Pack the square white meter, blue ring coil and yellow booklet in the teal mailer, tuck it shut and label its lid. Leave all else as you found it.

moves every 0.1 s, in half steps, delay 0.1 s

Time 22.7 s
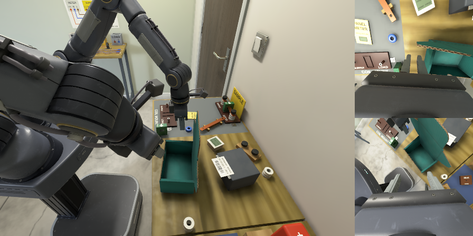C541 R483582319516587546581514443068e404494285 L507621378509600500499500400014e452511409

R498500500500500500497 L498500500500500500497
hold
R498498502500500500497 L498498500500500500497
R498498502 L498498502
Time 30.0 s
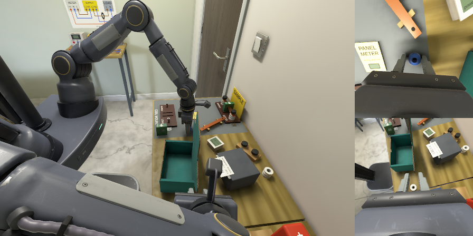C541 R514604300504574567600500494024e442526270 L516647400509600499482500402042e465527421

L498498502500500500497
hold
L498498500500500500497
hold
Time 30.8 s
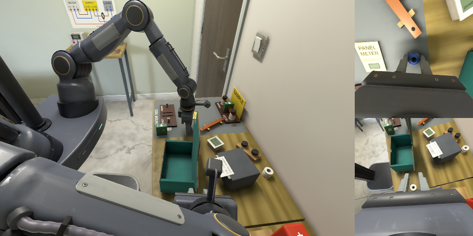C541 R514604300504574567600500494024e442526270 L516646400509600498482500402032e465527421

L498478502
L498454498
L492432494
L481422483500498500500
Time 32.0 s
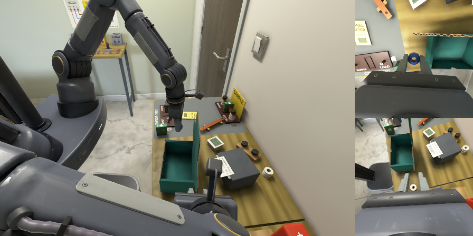C541 R514604300504574567600500494024e442526270 L502621375509600499489500401032e449509408

L474488407498494500500
L479490423498494500500
L484492447
L491496472
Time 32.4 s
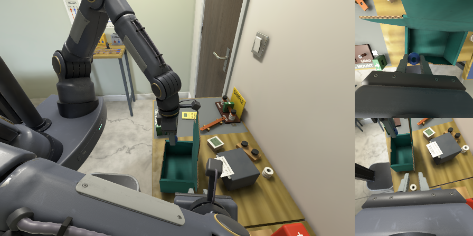C541 R514604300504574567600500494024e442526270 L497619356509600499494500400032e447509396

L495498488
hold
hold
hold
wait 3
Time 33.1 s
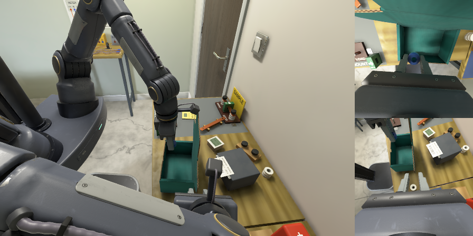C541 R514604300504574567600500494024e442526270 L496619351509600499494500400032e447510394

hold
L502510502500498500500
L506528502
L510554502
L510572502
L504586502500498500500e539552478
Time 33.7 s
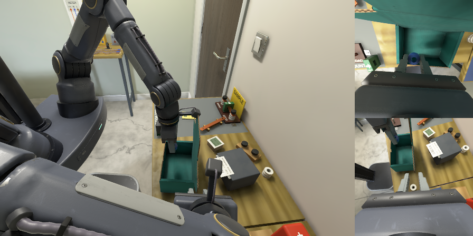C541 R514604300504574567600500494024e442526270 L497624351509600499495500400032e449513392

L500584502
L498570502
L498548502
R498498502 L498528502
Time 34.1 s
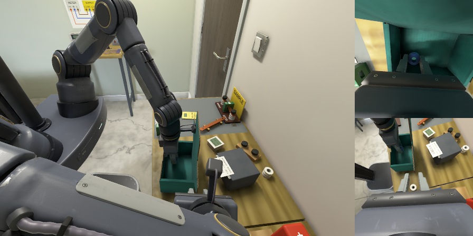C541 R514604300504574567600500494024e442525270 L498641352508600500496500400032e456523387

L498514502500500500512
hold
hold
hold
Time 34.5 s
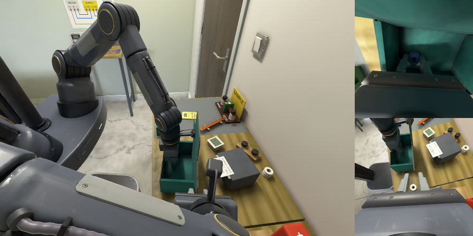C541 R514604300504574567600500494024e442526270 L498646352508600500496500400032e457526386

hold
hold
L498496502
L498484502
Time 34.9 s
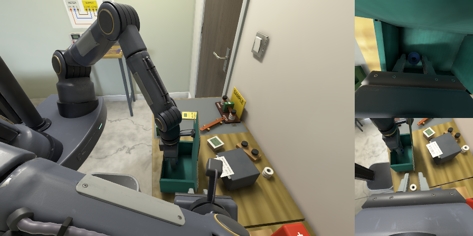C541 R514604300504574567600500494024e442526270 L498645352508600500496500400044e457526386

L496466502
L492438502
L490416504500502500530
L495406514500504500500
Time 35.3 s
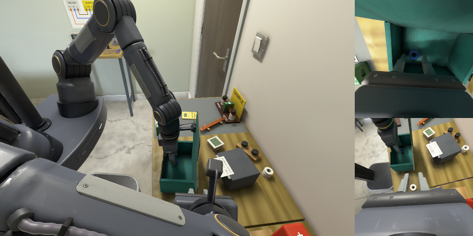C541 R514604300504574567600500494024e442526270 L498636352509600500496500400044e455521388

L503408528500510500500
L514420553500516500500
L525432571500524500500
L532442584500528500500
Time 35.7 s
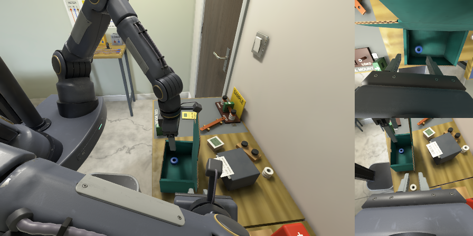C541 R514604300504574567600500494024e442526270 L499619359509600499487500401074e449511398

L534448590500532500500
L536450590500532500500
L538450588500532500500
L551456578500532500500
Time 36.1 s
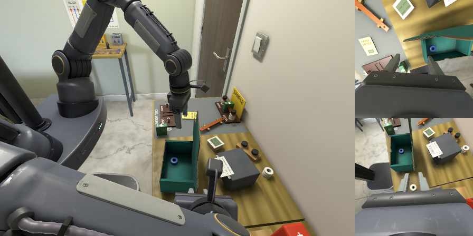C541 R514604300504574567600500494024e442526270 L507608377508600497465500406074e448507414

L563466565500534500500
L580482544500536500500
L593496526500538500500
L590516506500538500500
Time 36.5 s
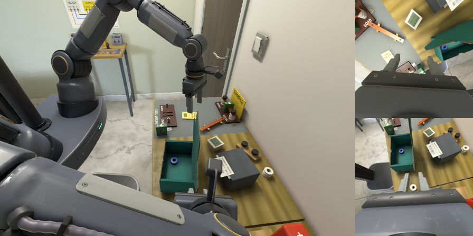C541 R514604300504574567600500494024e442526270 L522602388507600495443499418074e451510423

L579534489500536498500
L561556469500536498500
L548572456500534498500
L540580450500534498500
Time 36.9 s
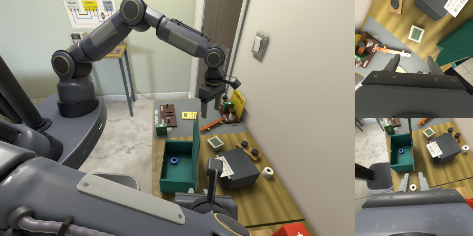C541 R514604300504575567600500494024e442525270 L537611385505600493424499435074e464525420

L534574451500530498500
L524556461500522498500
L513534477500514498500
L506514490500508498500
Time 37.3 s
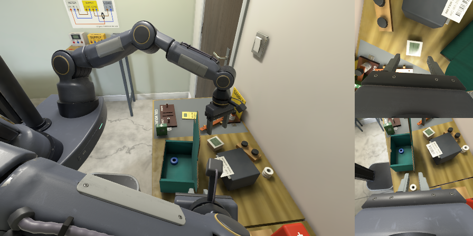C541 R514604300504574567600500494024e442525270 L544625376504600492413500451074e472542411

L500506496
hold
L498500502500500500500
hold
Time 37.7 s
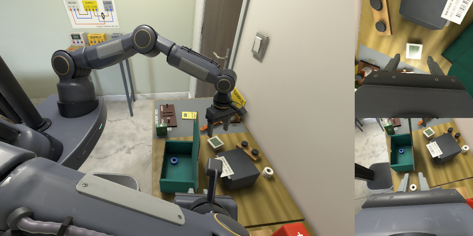C541 R514604300504574567600500494024e442525270 L544626375504600492412500453074e472545409

L498498502
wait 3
L496498502
hold
hold
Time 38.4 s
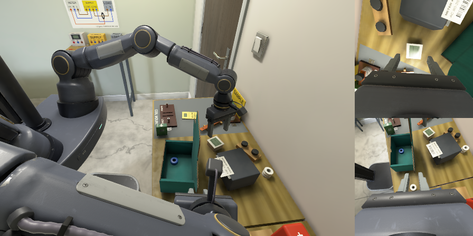C541 R514604300504574567600500494024e442525270 L544626375504600492412500453074e472545409

hold
L498512500
L496528500
L496552502
L496568502
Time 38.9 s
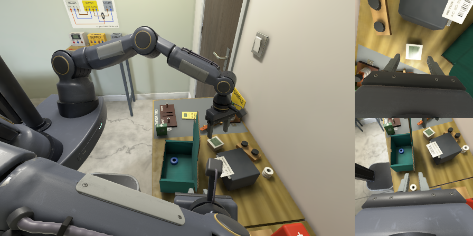C541 R514604300504574567600500494024e442525270 L544629374504600492412500453074e473546409

L498570500
L496558500
L498536502
L498516502
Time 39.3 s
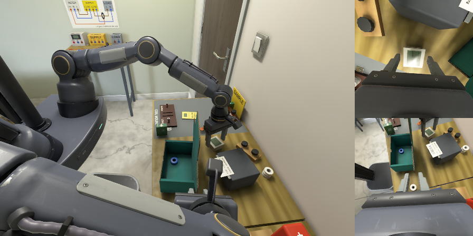C541 R514604300504574567600500494024e442525270 L544642374504600492412500453074e475554408

hold
L498500502
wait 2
L496498500500500500497
hold
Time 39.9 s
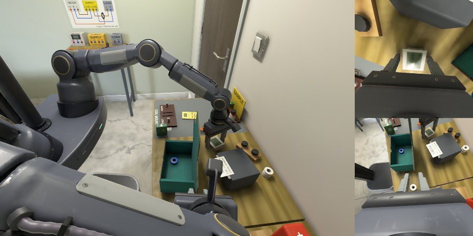C541 R514604300504574567600500494024e442525270 L544645374504600492412500453074e475556408

L498498502
hold
hold
L496498500500500500497
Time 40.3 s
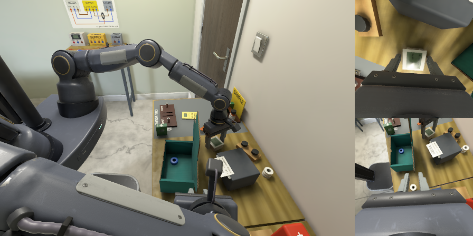C541 R514604300504574567600500494024e442525270 L544645374504600492412500453071e475556408

hold
L498498502500500500497
hold
L498498502498500500497
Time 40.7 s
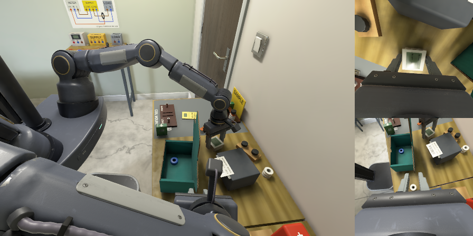C541 R514604300504574567600500494024e442525270 L544645374504600493412500453065e475556408

hold
L498498502500500500497
hold
L498498502500500500497
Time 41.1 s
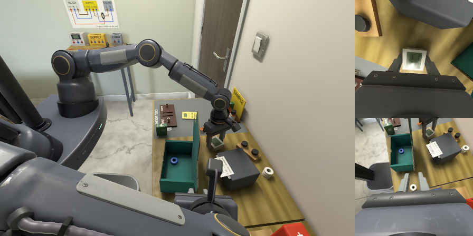C541 R514604300504574567600500494024e442525270 L544645374504600492412499453059e475556408

hold
L496498502500500498497
hold
L496500502500500500500
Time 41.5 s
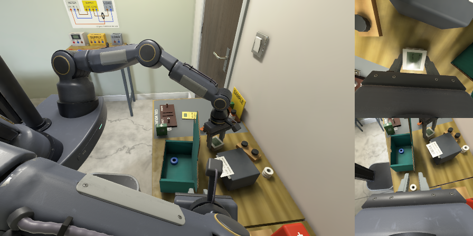C541 R514604300504574567600500494024e442525270 L544645374504600492412500453056e475555408

L498492502
L498476502
L496450504
L492428508500498500500
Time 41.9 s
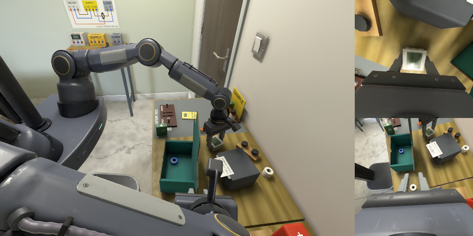C541 R514604300504574567600500494024e442525270 L544643375504600492412500453055e475554408

L481418521500494500500
L466418539500488500500
L449426556500484500500
L439434565500480500500e457412564
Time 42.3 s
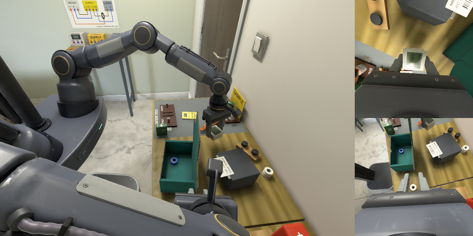C541 R514604300504574567600500494024e442525270 L541628378504600492414500449055e471540413

L437438571500478500500
L435440571500478500500
L435446559500476500500
L436456539500472502500
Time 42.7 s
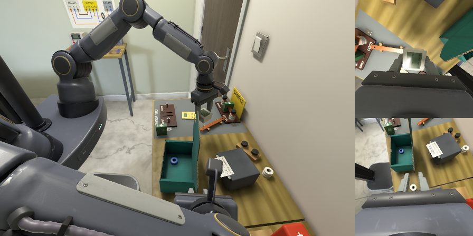C541 R514604300504574567600500494024e442526270 L528615392506600493422500437055e460522426

L439470511500470502500
L441484479500466502500
L444496459500464500500
L444500449500462500500
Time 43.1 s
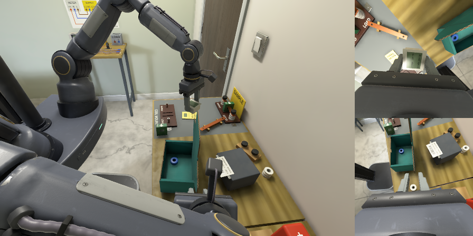C541 R514604300504574567600500494024e442526270 L516609395507600494438500422055e450511428

L446502448500462500500
L448502446500464500500
L457506436500466500500
L467510424500470500500
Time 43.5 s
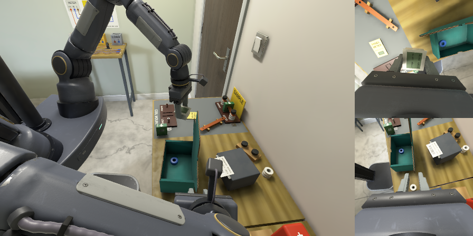C541 R514604300504574567600500494024e442526270 L505609384508600497461500408055e446505421

L482514411500476502500
L492516400498480500500
L499520396500482500500
L501520394500482500500
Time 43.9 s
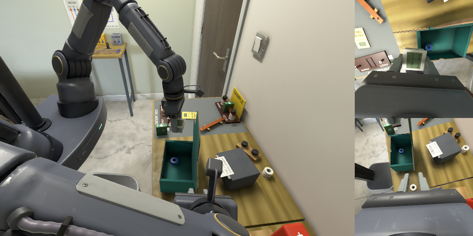C541 R514604300504574567600500494024e442526270 L501612366508600498479500402055e447507408

L501520394500484500500
L500518400498484500500
L500516420498488500500
L500510446498490500500
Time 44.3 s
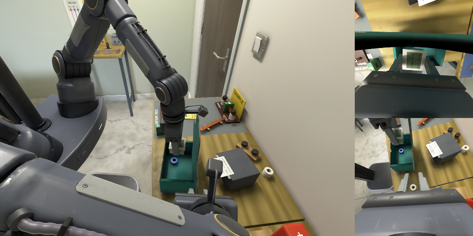C541 R514604300504574567600500494024e442526270 L501617344508600500491500400055e450514390

L499504470
L499500488500498498500
hold
hold
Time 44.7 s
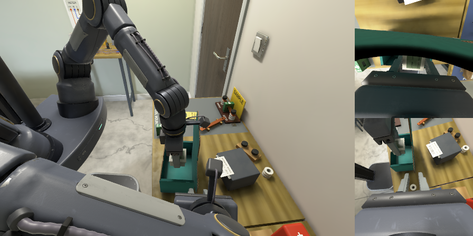C541 R514604300504574567600500494024e442526270 L501618336508600500495500400055e450518384

hold
L498498502
L498500502
L502510502
L506526502
L508550502
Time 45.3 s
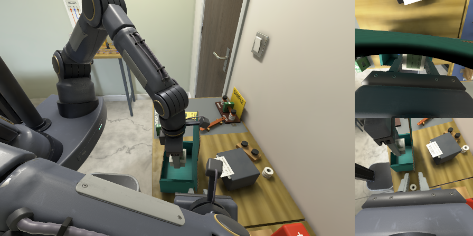C541 R514604300504574567600500494024e442526270 L502619336509600500495500400055e450518384

L508570500
L504580502500498500500
L500578502
L498562502
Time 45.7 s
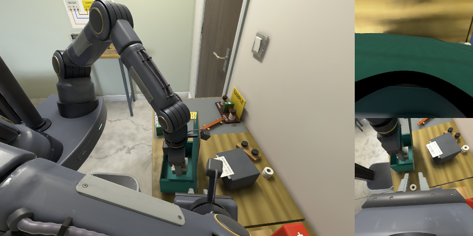C541 R514604300504574567600500494024e442526270 L503633336508600500496500400055e454526380

L498544502
L498524502
L498512502498500500510
L498504502
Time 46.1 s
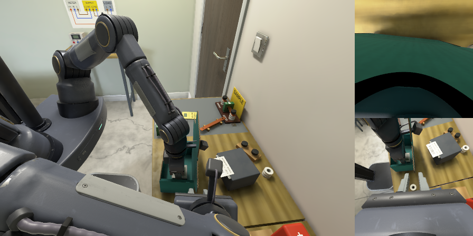C541 R514604300504574567600500494024e442526270 L503643336509600500496500400055e457532378

hold
hold
L498494500
L498484502
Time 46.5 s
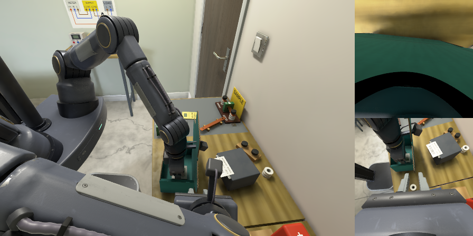C541 R514604300504574567600500494024e442526270 L503644336508600499496500400065e457532378

L496466502
L492440502
L490420506500500500513
L491416520
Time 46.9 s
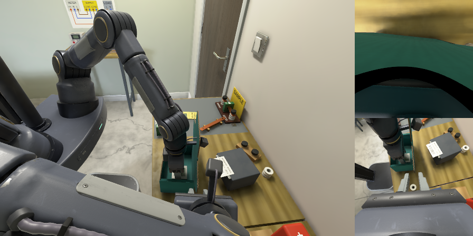C541 R514604300504574567600500494024e442526270 L503637336509600499496500400065e455528379

L492428538
L495450566
L498472588
L499486604
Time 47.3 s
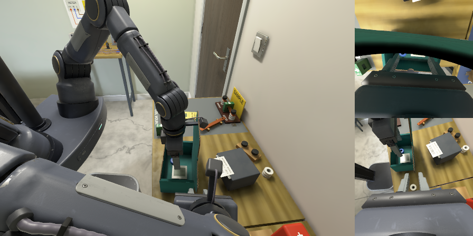C541 R514604300504574567600500494024e442526270 L502623343509600499496499400078e451517387

L501492608
L501494610
L503494608
L509498611502500502500
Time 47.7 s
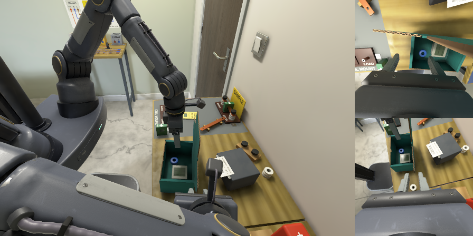C541 R514604300504574567600500494024e442526270 L502621364509600499496499400078e450511401

L515502609
L523506605
L527508605500498500500
L529510605e513516565
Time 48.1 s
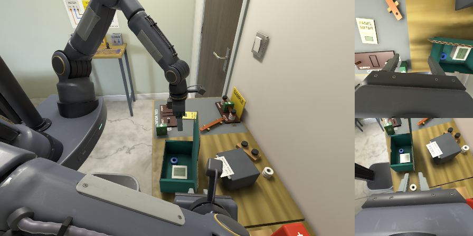C541 R514604300504574567600500494024e442526270 L505621387508600500496500400078e450509414

L529510603
L529510603
L531510605
L530510601
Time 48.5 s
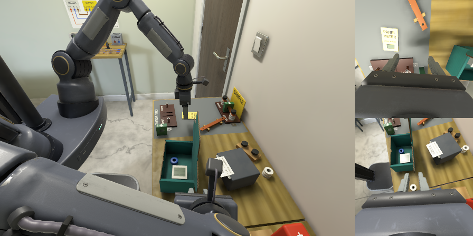C541 R514604300504574567600500494024e442526270 L512623408508600499497500400078e452512427

L526508587500500500500
L517506565
L510504542
L505502520
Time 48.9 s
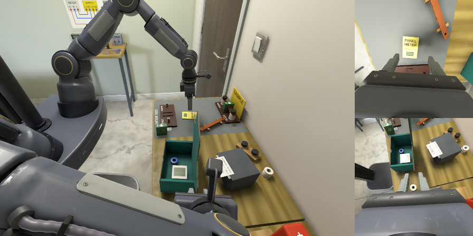C541 R514604300504575567600500494024e442526270 L518626426507600499497500400078e454516436

L502500508
hold
hold
hold
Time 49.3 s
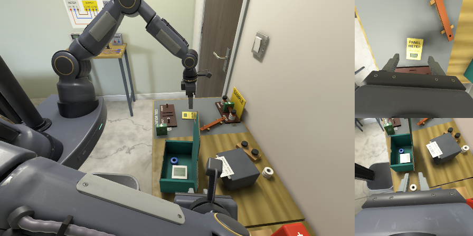C541 R514604300504574567600500494024e442526270 L519626429507600500497500400078e454517437

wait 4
L500514500
L500534500
L498560500
L498576500
